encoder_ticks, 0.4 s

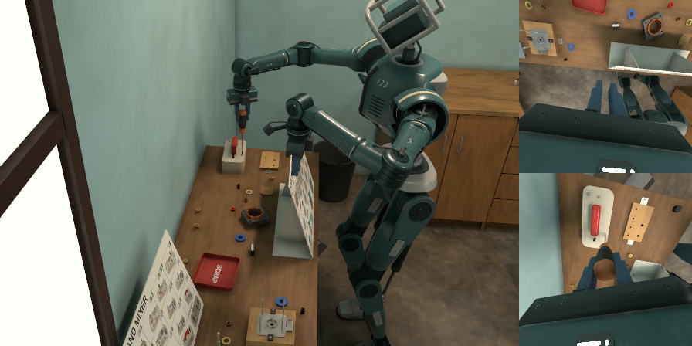R joints 76 43 -75 79 -101 94 -68, 543 -272 236, 0 -1 -100, -97 -22 0, 29. L joints 94 61 -76 106 -83 106 28, 429 298 371, 0 0 -100, -32 -95 0, 13. Torso joints 474. Base. Camera 684 1620 1275, -9 -82 -56, -99 10 2
2918,2532,1198,2944,897,3121,1270,29,3113,2745,1185,3257,1100,3255,2363,13,474,0,0,2048

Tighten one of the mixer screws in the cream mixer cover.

2932,2542,1172,2951,912,3107,690,0,3113,2746,1185,3258,1100,3255,2364,13,474,0,0,2048
